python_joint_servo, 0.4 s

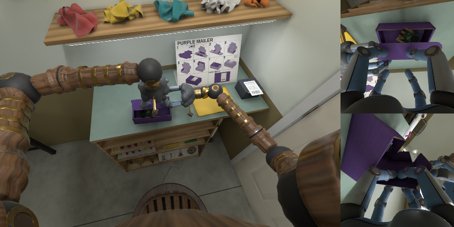R joints 69 37 -92 99 110 -58 -70, 632 -34 984, 12 97 -20, 12 18 98, 9, tips 0 -15 174, 16 -2 170, -1 14 173, -14 1 174. L joints 30 76 -94 125 54 -96 46, 594 3 1048, 38 -1 -92, -62 73 -27, 77, tips 0 47 178, 48 0 179, 0 -49 179, -49 0 179. Torso joints 415. Base. Head -7 57. Camera 106 -10 1646, 53 -7 -84, -13 -99 0
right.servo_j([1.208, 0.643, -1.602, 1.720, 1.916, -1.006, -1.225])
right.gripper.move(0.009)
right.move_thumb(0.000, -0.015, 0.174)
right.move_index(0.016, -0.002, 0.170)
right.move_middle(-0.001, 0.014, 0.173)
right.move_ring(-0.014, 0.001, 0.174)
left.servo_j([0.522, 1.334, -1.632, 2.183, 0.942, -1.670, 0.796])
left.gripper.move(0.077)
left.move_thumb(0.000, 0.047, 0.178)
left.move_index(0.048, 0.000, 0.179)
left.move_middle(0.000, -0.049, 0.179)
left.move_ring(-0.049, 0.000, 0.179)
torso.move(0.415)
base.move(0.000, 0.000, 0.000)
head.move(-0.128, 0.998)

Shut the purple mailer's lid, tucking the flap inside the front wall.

right.servo_j([1.209, 0.643, -1.601, 1.720, 1.918, -1.004, -1.221])
right.gripper.move(0.000)
right.move_thumb(-0.003, -0.008, 0.170)
right.move_index(0.002, 0.010, 0.161)
right.move_middle(0.004, 0.003, 0.166)
right.move_ring(0.001, -0.013, 0.164)
left.servo_j([0.529, 1.301, -1.707, 2.151, 0.817, -1.617, 0.786])
left.gripper.move(0.080)
left.move_thumb(0.000, 0.050, 0.179)
left.move_index(0.050, 0.001, 0.180)
